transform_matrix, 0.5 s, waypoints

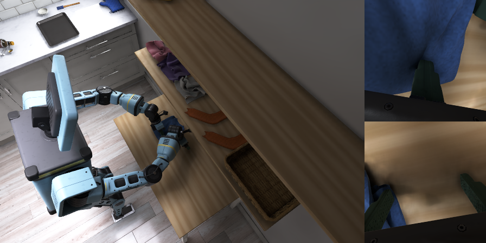R 636 -133 818, 27 -3 -96, 0 -100 3, 100. L 541 -18 826, 5 -44 -90, -2 -90 44, 0. Base. Camera 287 -699 2236, 26 43 -87, 85 -53 -1
right matrix: 0.962 -0.002 0.274 0.636 0.006 -1.000 -0.027 -0.133 0.274 0.028 -0.961 0.818; gripper: 0.100
left matrix: 0.998 -0.023 0.053 0.541 0.002 -0.897 -0.442 -0.018 0.058 0.442 -0.895 0.826; gripper: 0.000
base: 0.000 0.000 0.000

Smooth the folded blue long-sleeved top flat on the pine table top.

right matrix: 0.962 -0.004 0.273 0.636 0.006 -0.999 -0.035 -0.133 0.273 0.035 -0.961 0.816
left matrix: 0.999 -0.016 0.037 0.539 -0.001 -0.924 -0.382 0.005 0.040 0.381 -0.924 0.869
